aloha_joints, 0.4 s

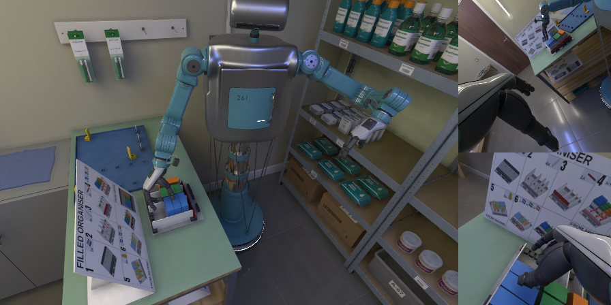R joints 1 21 8 116 6 -90 80, 421 -375 116, 29 35 -89, 30 -92 -26, 43, tips 15 11 126, 19 86 127, 3 54 111. L joints 29 63 -9 109 95 -86 -37, 400 329 302, 0 0 -100, -42 91 0, 96, tips 15 12 123, 21 -106 124, 4 -106 125. Torso joints 449. Base. Camera 1044 -264 857, -76 15 -63, 14 99 6
[0.510, 1.097, -0.164, 1.900, 1.664, -1.507, -0.644, 1.00, 0.015, 0.012, 0.123, 0.021, -0.106, 0.124, 0.004, -0.106, 0.125, 0.017, 0.362, 0.135, 2.017, 0.111, -1.579, 1.405, 0.45, 0.015, 0.011, 0.126, 0.019, 0.086, 0.127, 0.003, 0.054, 0.111, 0.449, 0.000, 0.000, 0.000]

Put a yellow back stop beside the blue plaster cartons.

[0.511, 1.097, -0.164, 1.900, 1.664, -1.507, -0.643, 1.00, 0.015, 0.012, 0.123, 0.021, -0.106, 0.124, 0.004, -0.106, 0.125, 0.017, 0.362, 0.136, 2.017, 0.111, -1.579, 1.405, 0.74, 0.015, -0.012, 0.123, 0.015, 0.105, 0.124, 0.006, 0.044, 0.076, 0.449, 0.000, 0.000, 0.000]
